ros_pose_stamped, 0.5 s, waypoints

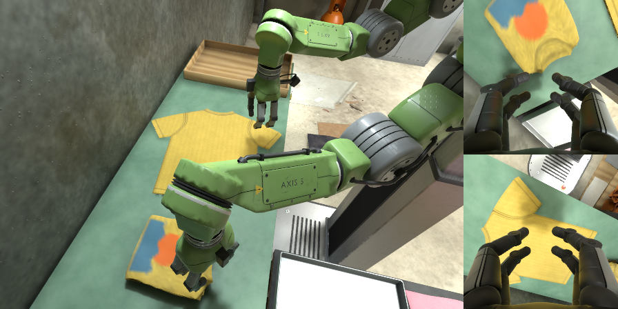R 374 11 950, 0 -1 -100, -45 89 0, 36, tips 18 -26 147, 18 26 146, -18 26 146, -18 -26 146. L 397 446 940, -1 0 -100, -52 -85 1, 34, tips 18 25 147, 18 -25 147, -18 -25 147, -18 25 147. Base. Camera 343 601 1455, 11 -64 -76, -97 -25 7
right_pose: {position: {x: 0.3737, y: 0.0108, z: 0.9500}, orientation: {x: 0.230, y: -0.973, z: 0.002, w: 0.003}}
right_gripper: {position: 0.0360}
right_thumb: {thumb_x: 0.0184, thumb_y: -0.0261, thumb_z: 0.1465}
right_index: {index_x: 0.0184, index_y: 0.0259, index_z: 0.1464}
right_middle: {middle_x: -0.0184, middle_y: 0.0259, middle_z: 0.1464}
right_ring: {ring_x: -0.0184, ring_y: -0.0259, ring_z: 0.1464}
left_pose: {position: {x: 0.3974, y: 0.4464, z: 0.9400}, orientation: {x: 0.962, y: -0.273, z: -0.005, w: 0.002}}
left_gripper: {position: 0.0338}
left_thumb: {thumb_x: 0.0184, thumb_y: 0.0248, thumb_z: 0.1468}
left_index: {index_x: 0.0184, index_y: -0.0250, index_z: 0.1466}
left_middle: {middle_x: -0.0184, middle_y: -0.0250, middle_z: 0.1466}
left_ring: {ring_x: -0.0184, ring_y: 0.0250, ring_z: 0.1466}
base: {forward: 0.0000, left: 0.0000, turn_left: 0.000}

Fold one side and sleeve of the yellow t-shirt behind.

right_pose: {position: {x: 0.3595, y: -0.0254, z: 0.9133}, orientation: {x: 0.380, y: -0.925, z: 0.002, w: 0.002}}
right_thumb: {thumb_x: 0.0184, thumb_y: -0.0263, thumb_z: 0.1471}
right_index: {index_x: 0.0184, index_y: 0.0256, index_z: 0.1464}
right_middle: {middle_x: -0.0184, middle_y: 0.0256, middle_z: 0.1464}
right_ring: {ring_x: -0.0184, ring_y: -0.0256, ring_z: 0.1464}
left_pose: {position: {x: 0.4404, y: 0.3454, z: 0.9080}, orientation: {x: 0.895, y: -0.447, z: -0.001, w: 0.002}}
left_gripper: {position: 0.0337}
left_thumb: {thumb_x: 0.0184, thumb_y: 0.0241, thumb_z: 0.1463}
left_index: {index_x: 0.0184, index_y: -0.0254, index_z: 0.1470}
left_middle: {middle_x: -0.0184, middle_y: -0.0254, middle_z: 0.1470}
left_ring: {ring_x: -0.0184, ring_y: 0.0253, ring_z: 0.1470}
base: {forward: 0.0000, left: 0.0002, turn_left: 0.000}
